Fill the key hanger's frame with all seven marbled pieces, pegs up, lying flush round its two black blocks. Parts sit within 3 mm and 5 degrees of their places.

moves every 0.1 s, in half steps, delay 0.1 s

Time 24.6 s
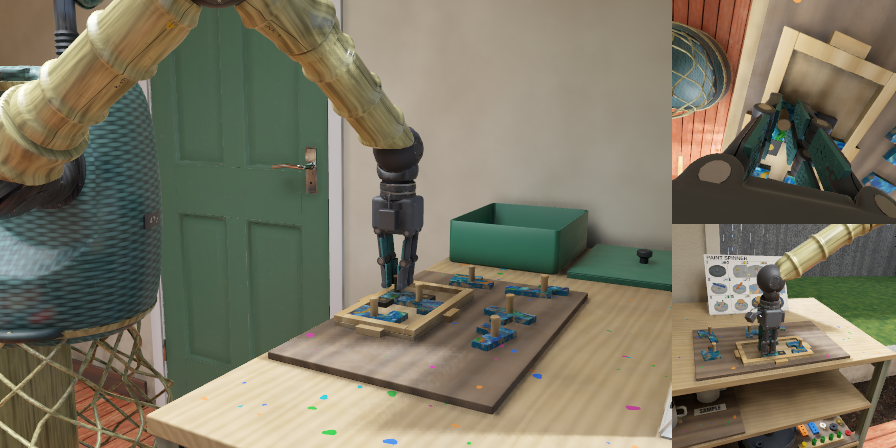C510 R529577539501600501587500451017e465456459

R510458494500502500500e486490491
R526474488500506500540e497502492
R556490472500514500540e509514495
R585498454499522502540e518524500
R601500444499526502527e524530505
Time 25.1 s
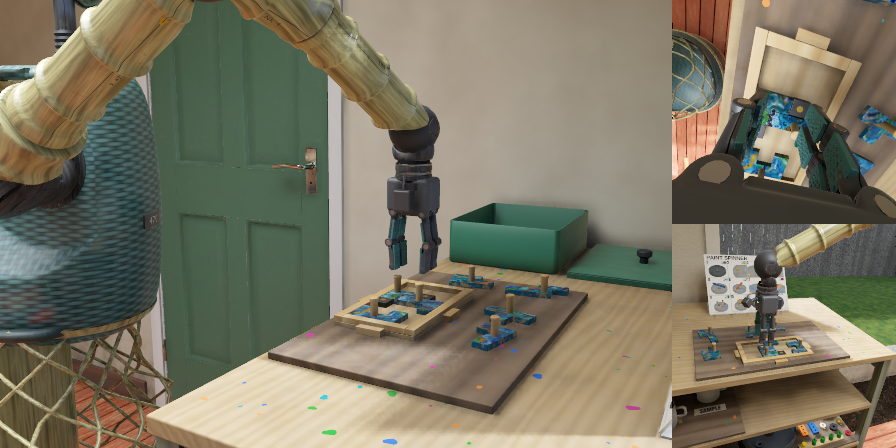C510 R538569534501600501583500444056e463455457

R608502439500528500500e528534507
R610500438500528500500e531536510
R605500440498528499500e532538516
R589500450498524499500
R567502464499516497500
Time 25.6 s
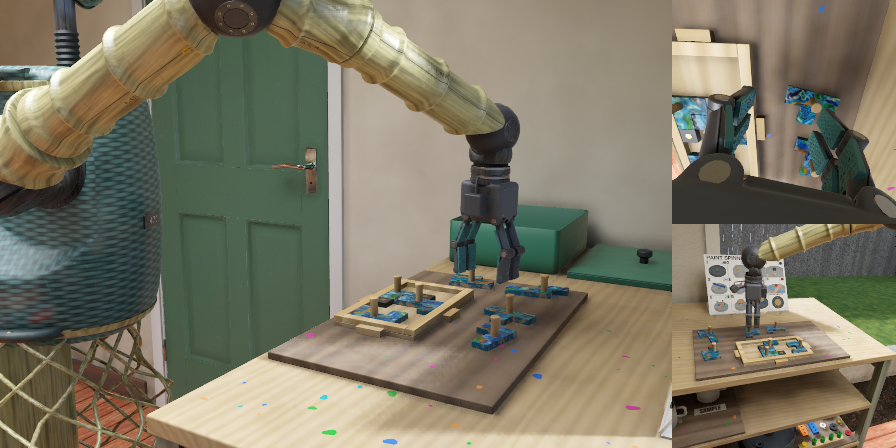C510 R567569518499600500566501425072e471465459

R536502480499508497500
R512504493499504497500
hold
hold
hold
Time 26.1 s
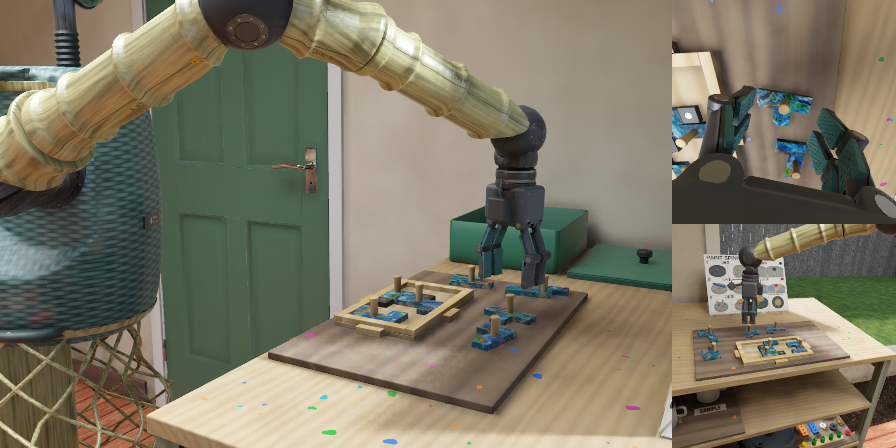C510 R573570514500600500561500421072e474469462

R500504500500500500460
R502510501500500500460
R501524503500500500460
R499536502
R500540500e512520499
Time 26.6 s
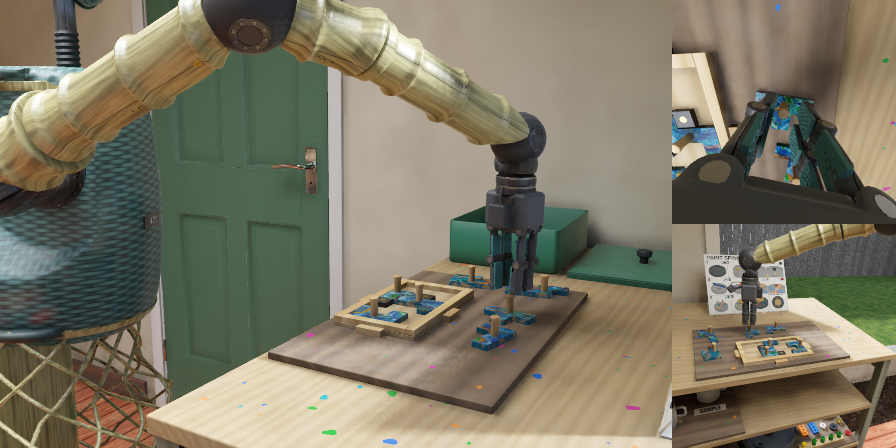C510 R574574514500600500561500421027e475470462

R500538500e510520498
R500526500e506512501
R499516502e504508502
R499504502e502502501
R499502502498500499473e500500500
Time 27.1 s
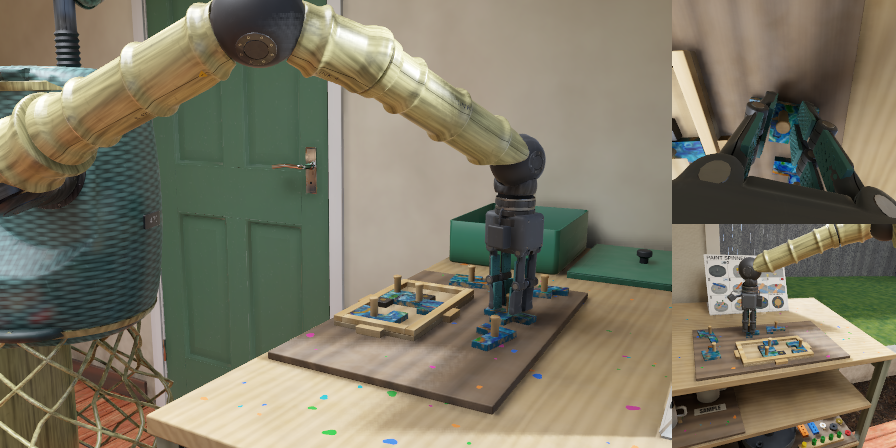C510 R574581514500600500561500421027e477474462

R500500500
R500500500500500500500
hold
hold
R499492502
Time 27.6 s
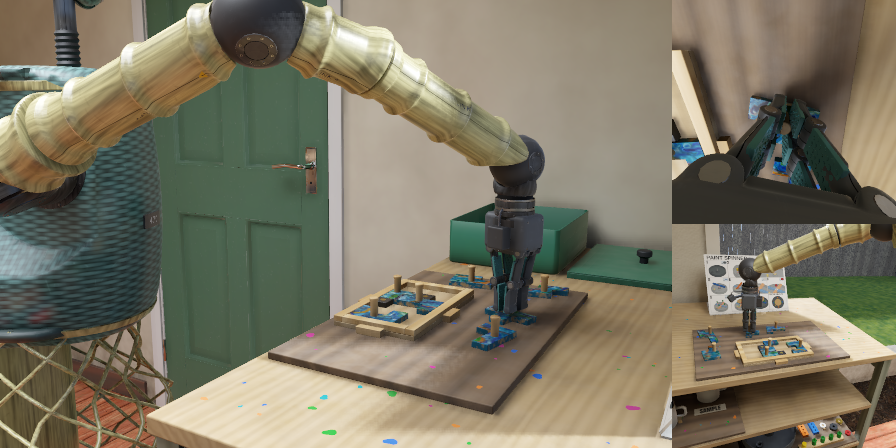C510 R574582514500600500561500421008e477474462

R499480502
R499460502
R493442501500504500500
R472442502499522502500e472456493
R446452505500542500500e461444488
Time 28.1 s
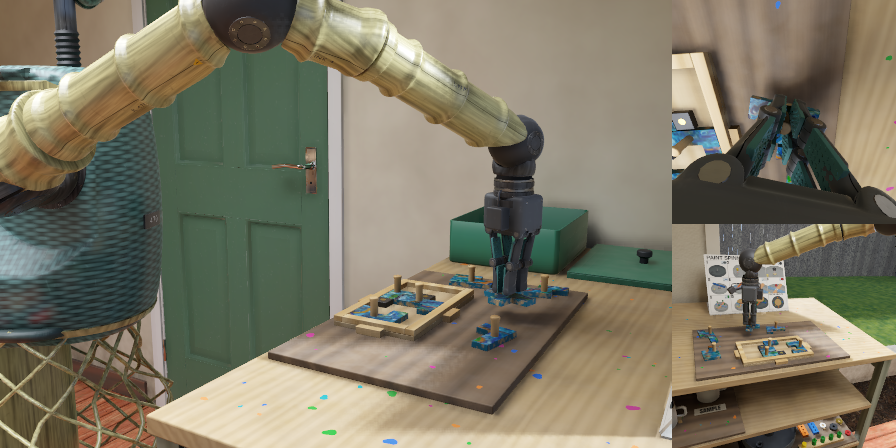C510 R572572514500600500558500419008e475470462

R417472506500564500500e450430489
R394488508499582502500e442418496
R382496509501590503500e438414508
R380498508502592501500e435412519
R383500507500590500500e437414529
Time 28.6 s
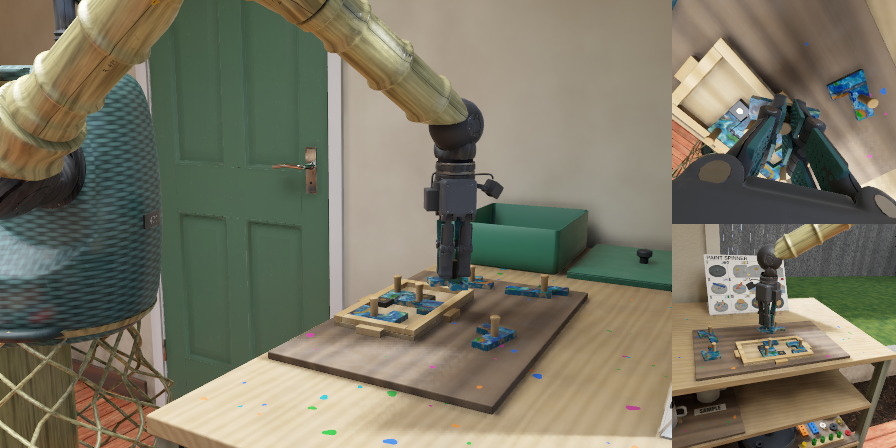C510 R546567516501600500493500400008e461449461

R386500509499588502500e440418540
R412502508501570503500
R449506504501542503500
R478508500501520503500
hold
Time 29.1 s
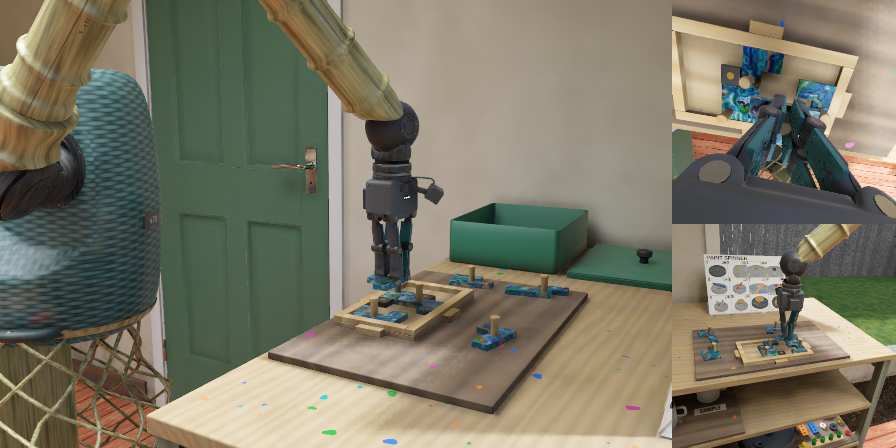C510 R524568518500600500437500423008e447431469

hold
hold
hold
hold
R499506502500492500500
R499514502500488500500
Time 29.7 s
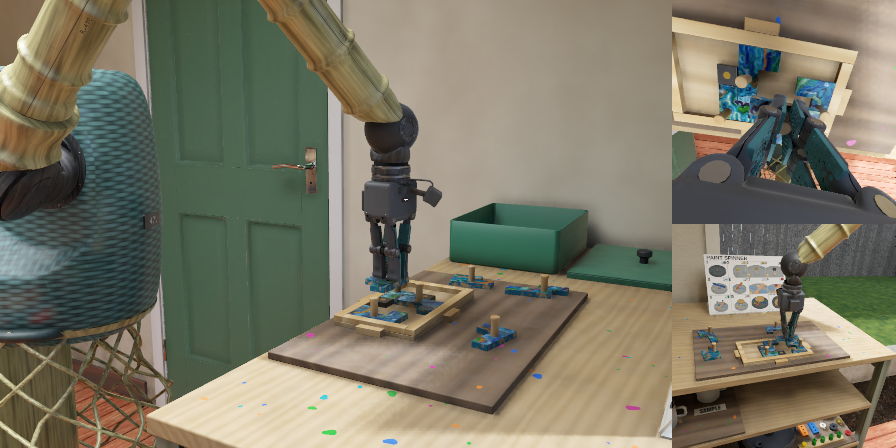C510 R523568517500600500436500423008e447431470

R502526501500492500500
R502532501500496500500
R500530500
R498522499
R500516500e510508498
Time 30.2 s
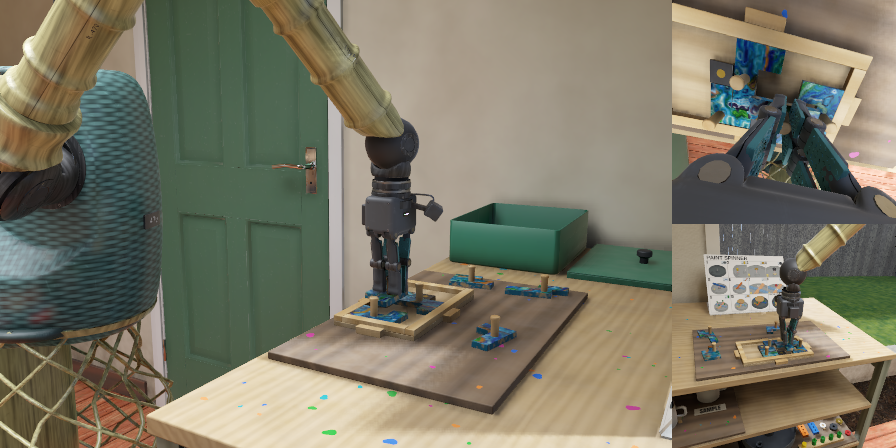C510 R524575518500600500441500419008e451434470

R500512500e508508497
R500510500e504506500
R497508501e504504502
R497506501
R499506502
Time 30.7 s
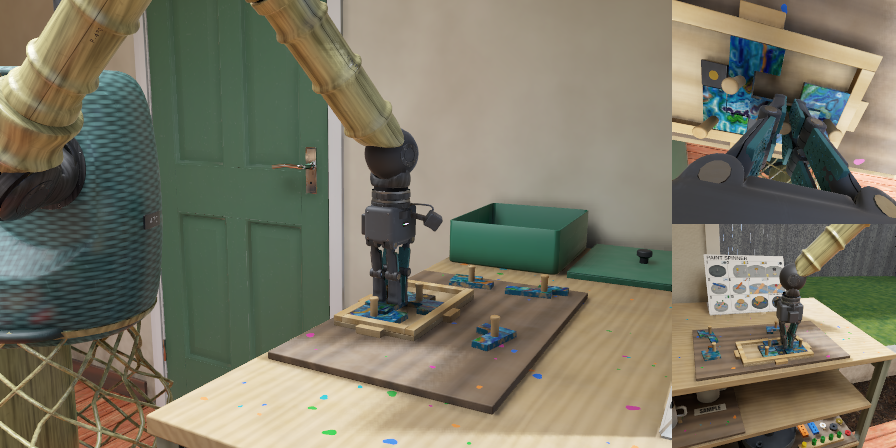C510 R523578518500600500441500419008e453435470

R502506501
R502504501
hold
hold
R499500502500500500510
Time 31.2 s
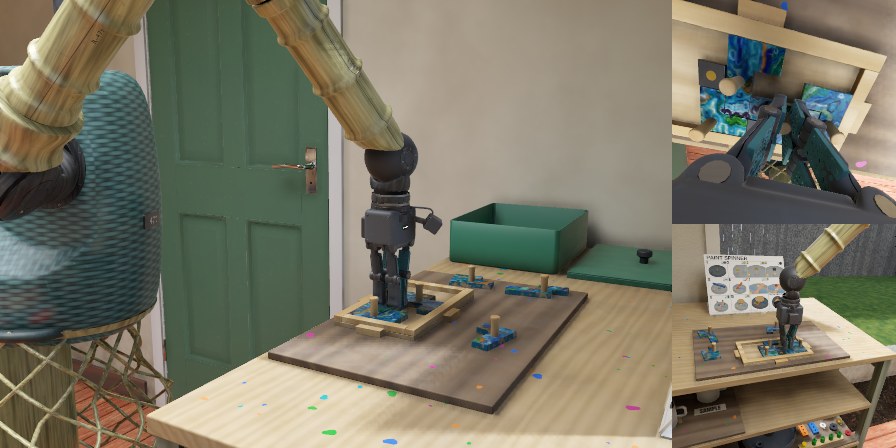C510 R523579518500600500441500419008e454436471

R499500502500500500509
hold
R500500500
R500496500
R500488500
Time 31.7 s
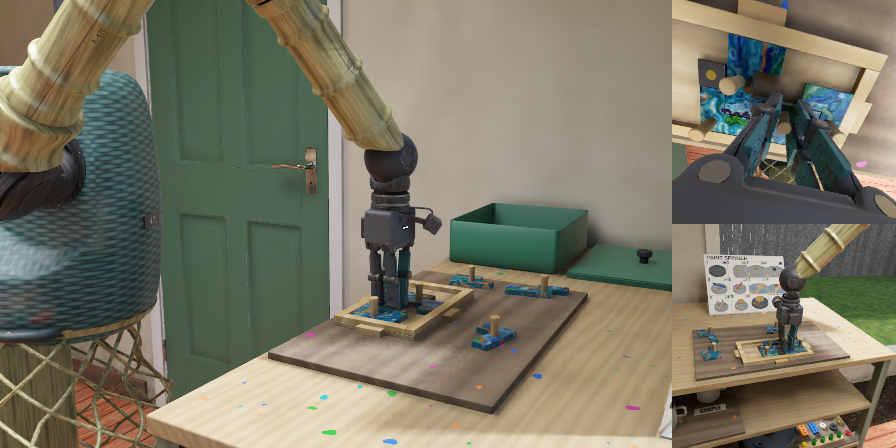C510 R523579518500600500441500419017e454436471

R500474500
R500456500
R505454504500502500500e479484492
R513466515500508500500e494492504
R531484533500518500540
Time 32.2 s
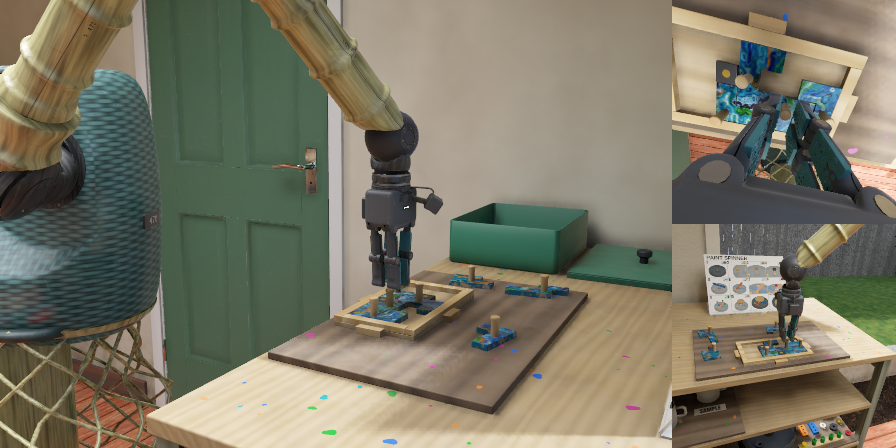C510 R524570518500600500439500420017e449432470

R556494558500530500540
R575498579500540500540e554514586
R584500588500546500537e558522595
R586502589500548500500e556526599
R586500589501548498500e554530600
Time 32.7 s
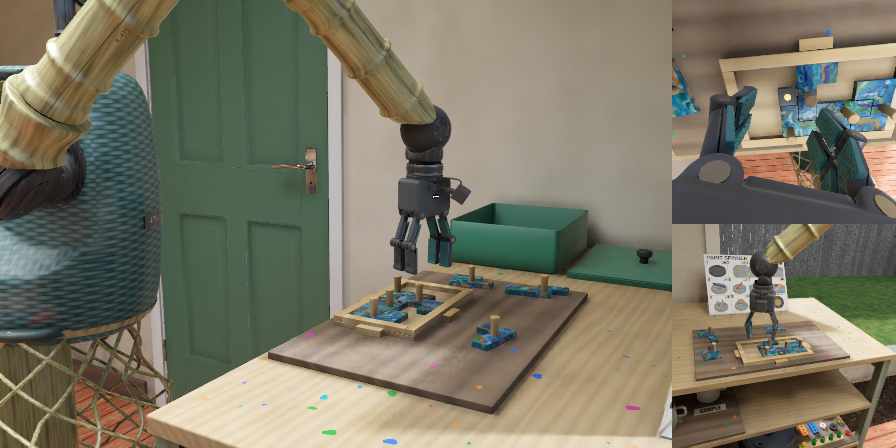C510 R544569539499600500414499449072e463436493

R586500589501548498500e550536598
R588500590501548498500e547542596
R577502580501544498500e540542586
R562502564501534498500e531538569
R541500540501522498500e518526545
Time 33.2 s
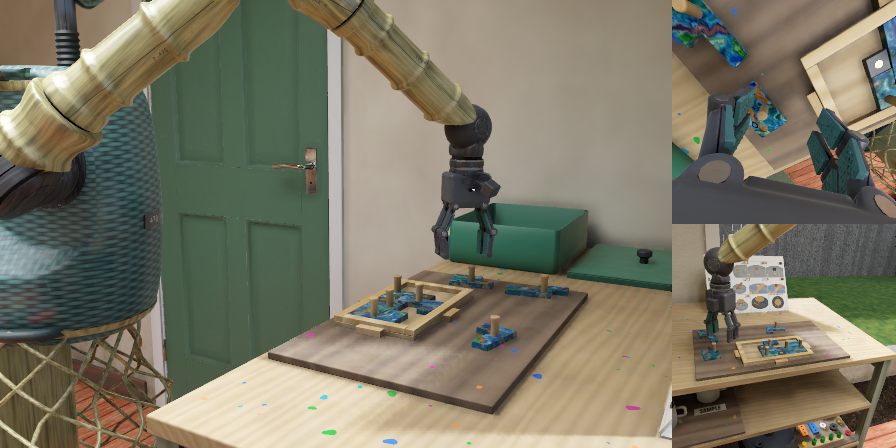C510 R564569560499600500401499486072e473445514

R518504518501512498500e510514520
R505504503e503504504
hold
hold
hold
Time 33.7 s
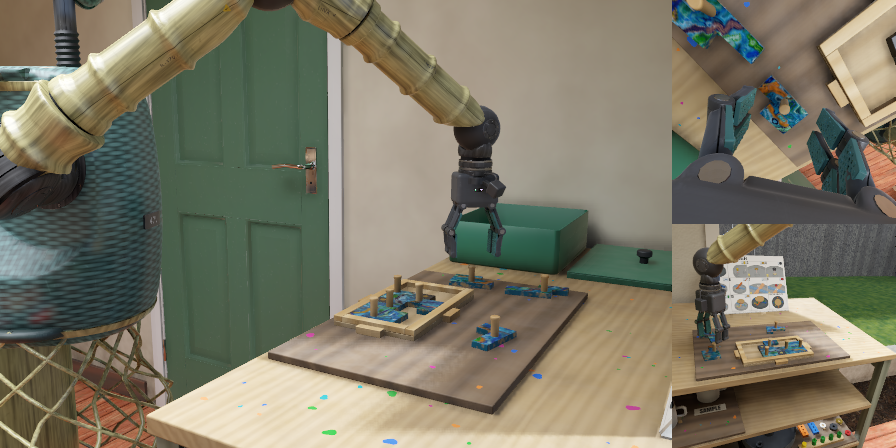C510 R568570564500600500400500493072e476449520

R500504500498500499460
R500510500498500499460
R500522500500500500460
R500534500500500500472
R498542499
R497540501
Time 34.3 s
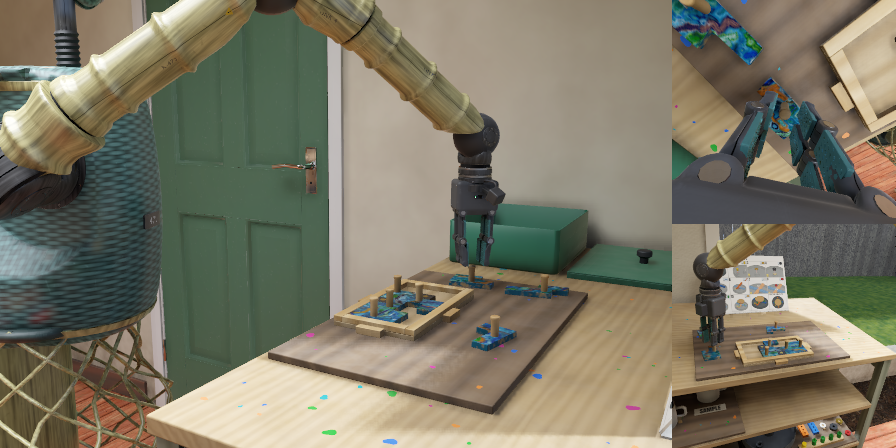C510 R568575563500600500400500494026e477451521

R499526502
R500514500
R500506500
R500502500500500500474
R500500500e502502492
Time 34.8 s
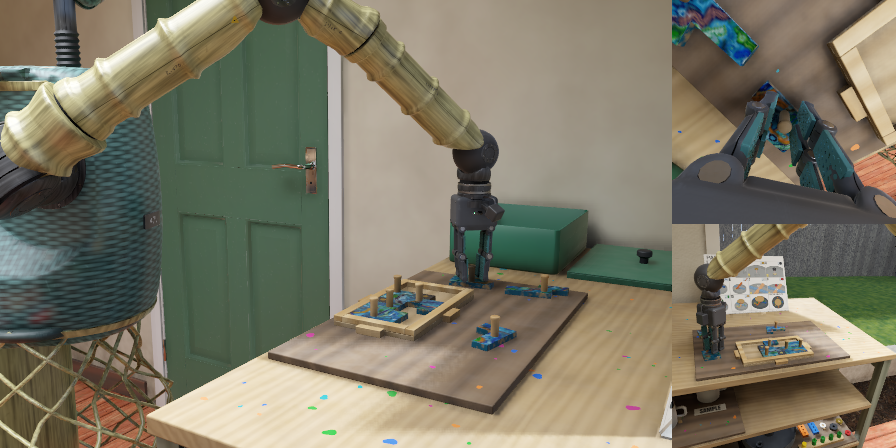C510 R568581563500600500400500494026e479454522

hold
hold
hold
R499492502
R498480499
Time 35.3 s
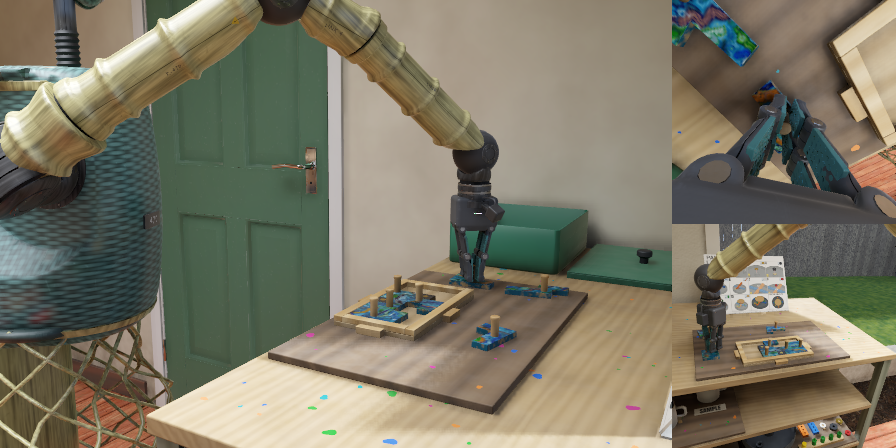C510 R568581563500600500400500493008e479455521

R498458499
R495442497
R477442484500502500500
R452454466500504500500e459446469
R428472443500508500500e450438456
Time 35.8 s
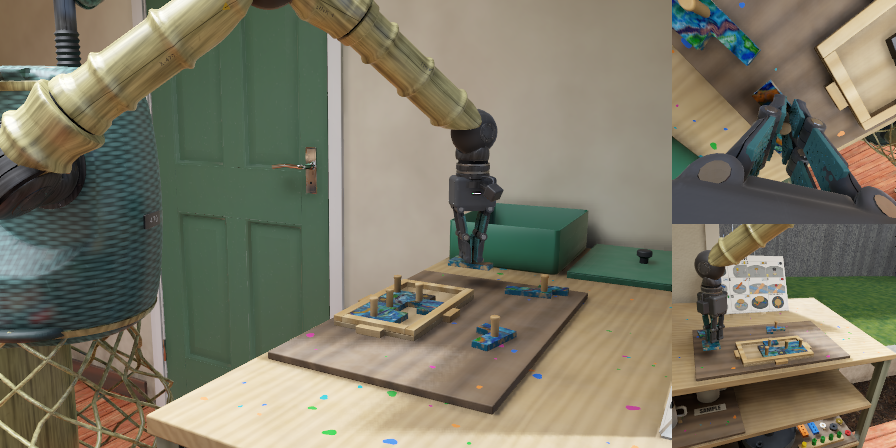C510 R566570562500600499400500494008e474447520

R408490428499510502500e443436452
R403498426499512502500
R412500435499510502500
R440502455499506502500
R468508475499504502500
